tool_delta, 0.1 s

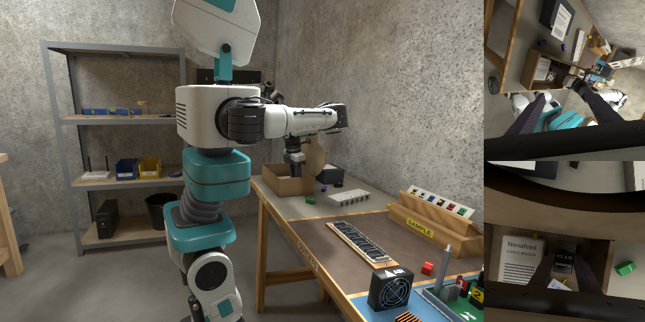R 260 400 1056, 17 98 4, 23 0 -97, 42. L 192 123 1288, 17 63 -76, 59 -68 -43, 85. Base. Camera 422, 0 26 97, 100 -2 0

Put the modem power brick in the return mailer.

R500500500500500500512 L500500500 B500500500
